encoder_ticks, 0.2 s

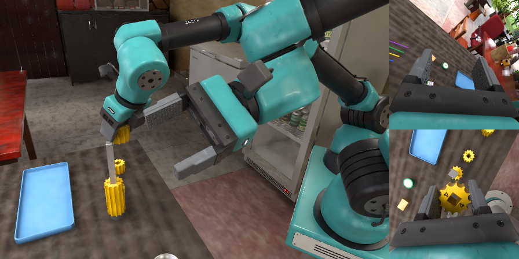R joints -50 68 47 141 -67 65, 572 387 300, 48 -4 -88, -6 -100 1, 48. L joints 21 -17 134 60 -43 150, 317 554 429, 54 78 -31, 79 -35 50, 72. Camera 156 800 602, 40 -79 -46, -88 -48 5
1479,2820,2587,3647,1287,2786,48,2282,1852,3573,2734,1553,3753,72

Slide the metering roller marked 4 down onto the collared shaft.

1492,2842,2541,3652,1276,2760,40,2282,1852,3574,2734,1553,3753,72
